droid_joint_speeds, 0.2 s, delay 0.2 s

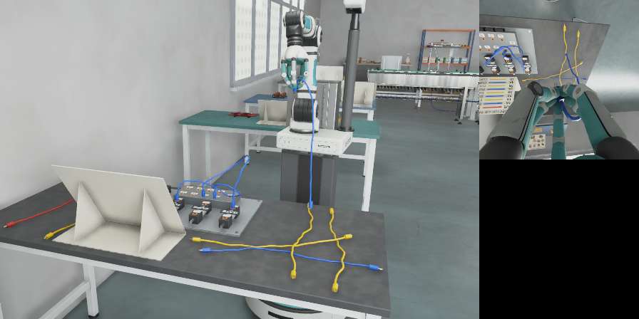R joints -6 -13 101 7 77 -42, 479 75 1330, 24 14 -96, 65 71 27, 11, tips 0 -10 144, 11 -4 146, 10 11 145, -10 11 145, -11 -4 146. Torso joints 698. Base. Camera 1997 541 1499, -87 -40 -29, -42 91 1

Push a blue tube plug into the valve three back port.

[0.03, -0.01, 0.01, 0.02, 0.01, -0.03, 0.92, 0.000, 0.000, 0.000, 0.000, 0.000, 0.000, 0.000, 0.000, 0.000, 0.000, 0.000, 0.000, 0.000, 0.000, 0.000, 0.000, -0.033, -0.060, 0.00]
